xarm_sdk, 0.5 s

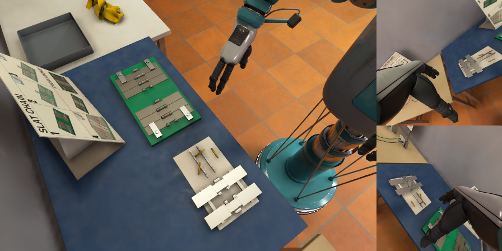R 362 -386 249, 0 0 -100, 100 0 0, 96, tips 15 -12 123, 21 106 124, 4 106 125. L 341 -56 322, 0 0 -100, -100 0 0, 96, tips 15 12 123, 21 -106 124, 4 -106 125. Base. Camera 731 -187 702, -35 -35 -87, -68 73 -2
right.set_servo_cartesian([361.8, -385.8, 248.5, 180.0, 0.1, 90.1])
right.set_gripper_position(850)
right.move_thumb(15.0, -12.0, 123.1)
right.move_index(21.2, 105.6, 124.3)
right.move_middle(4.0, 106.3, 125.3)
left.set_servo_cartesian([340.9, -56.1, 322.2, -180.0, -0.1, -90.0])
left.set_gripper_position(850)
left.move_thumb(15.2, 12.0, 123.1)
left.move_index(21.2, -105.7, 124.2)
left.move_middle(4.1, -106.2, 125.3)
base.move(0.0, 0.0, 0.0)

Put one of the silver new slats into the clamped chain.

right.set_servo_cartesian([362.2, -387.4, 247.3, 180.0, 0.0, 90.0])
left.set_servo_cartesian([341.4, -57.8, 321.5, -180.0, 0.1, -90.0])
base.move(27.3, -93.0, 5.9)
